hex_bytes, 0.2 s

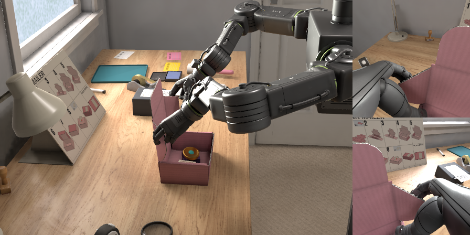R -12 668 1527, -35 82 -44, -63 14 76, 49, tips 13 9 105, 20 69 106, 5 71 106, -8 34 55, -18 33 49. L -44 668 1299, -22 82 52, 82 -14 56, 49, tips 12 -8 105, 20 -70 105, 6 -71 105, -9 -34 55, -19 -34 49. Base. Camera 1590, -1 43 90, 100 2 0

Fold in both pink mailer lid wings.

7908687948E27EF67666B8008008008008008008007F27FD8008008008008008007817A379071C7F198763B800800800800800800800800800800800800800800800800800800
